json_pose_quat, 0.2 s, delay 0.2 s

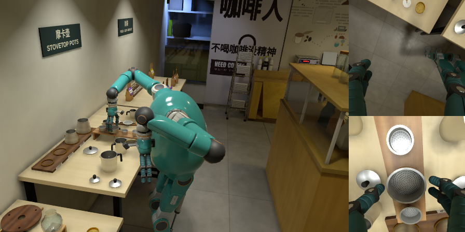R 337 -261 952, 0 1 -100, 46 89 1, 82, tips 0 -50 146, 12 48 146, -12 48 147. L 201 488 1110, 0 1 -100, 3 -100 -1, 126, tips 0 75 145, 12 -74 147, -12 -74 147. Base. Camera 289 1392 1734, -20 -90 -39, -98 20 5
{"right": {"position": [0.337, -0.261, 0.952], "rotation": [0.001, -0.234, -0.972, -0.006], "gripper": 0.082, "thumb": [0.000, -0.050, 0.146], "index": [0.012, 0.048, 0.146], "middle": [-0.012, 0.048, 0.147]}, "left": {"position": [0.201, 0.488, 1.110], "rotation": [0.004, -1.000, -0.016, 0.001], "gripper": 0.126, "thumb": [0.000, 0.075, 0.145], "index": [0.012, -0.074, 0.147], "middle": [-0.012, -0.074, 0.147]}, "base": [0.000, 0.000, 0.000]}

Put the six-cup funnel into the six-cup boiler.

{"right": {"position": [0.337, -0.261, 0.947], "rotation": [0.000, -0.234, -0.972, -0.005], "gripper": 0.070, "thumb": [0.000, -0.046, 0.146], "index": [0.012, 0.041, 0.146], "middle": [-0.012, 0.041, 0.147]}}
